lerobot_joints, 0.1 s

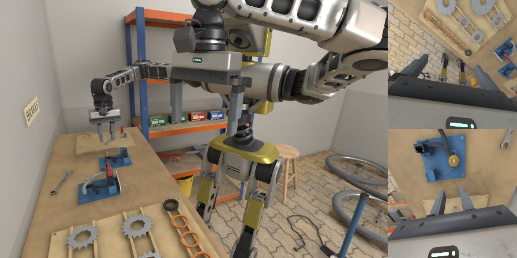R joints 24 90 -34 111 87 -81 -48, 343 -435 943, 0 0 -100, 94 -35 0, 33. L joints 114 26 -93 80 -69 101 -124, 476 111 1167, 0 0 -100, 0 -100 0, 110. Torso joints 447. Base. Camera 785 311 1283, -77 -54 -34, -59 81 4
{"right_j1.pos": 24.3, "right_j2.pos": 89.9, "right_j3.pos": -33.7, "right_j4.pos": 111.0, "right_j5.pos": 86.5, "right_j6.pos": -81.1, "right_j7.pos": -48.3, "right_grip.pos": 30, "left_j1.pos": 114.5, "left_j2.pos": 25.7, "left_j3.pos": -93.4, "left_j4.pos": 80.1, "left_j5.pos": -69.3, "left_j6.pos": 100.8, "left_j7.pos": -124.2, "left_grip.pos": 100, "t1.pos": 447.3, "forward.pos": 0.0, "left.pos": 0.0, "turn_left.pos": 0.0}

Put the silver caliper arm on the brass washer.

{"right_j1.pos": 20.7, "right_j2.pos": 104.3, "right_j3.pos": -41.8, "right_j4.pos": 109.8, "right_j5.pos": 96.5, "right_j6.pos": -66.3, "right_j7.pos": -40.4, "right_grip.pos": 30, "left_j1.pos": 114.5, "left_j2.pos": 25.7, "left_j3.pos": -93.4, "left_j4.pos": 80.1, "left_j5.pos": -69.3, "left_j6.pos": 100.8, "left_j7.pos": -124.2, "left_grip.pos": 100, "t1.pos": 447.3, "forward.pos": 0.0, "left.pos": 0.0, "turn_left.pos": 0.0}
